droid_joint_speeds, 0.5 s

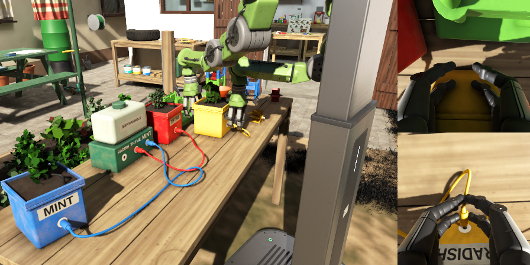R joints -25 -35 46 83 38 -115 -42, 334 -82 49, 0 0 -100, -25 97 0, 0, tips 18 -5 148, 18 9 147, -18 13 146, -18 -14 145. L joints -24 23 30 32 149 109 -86, 533 -24 71, -10 -3 -99, 26 -96 0, 27, tips 18 22 146, 18 -22 147, -18 -22 147, -18 22 147. Torso joints 785. Base. Camera -372 984 542, 61 -70 -38, -75 -66 -1

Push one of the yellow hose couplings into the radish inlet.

[0.00, 0.01, 0.00, 0.00, -0.01, 0.01, -0.01, 1.00, 0.000, 0.000, 0.000, 0.000, 0.000, 0.000, 0.000, 0.000, 0.000, 0.000, 0.000, 0.000, 0.00, 0.00, 0.00, 0.00, 0.00, 0.00, 0.00, 0.78, 0.000, 0.000, 0.000, 0.000, 0.000, 0.000, 0.000, 0.000, 0.000, 0.000, 0.000, 0.000, 0.000, 0.000, 0.000, 0.000]
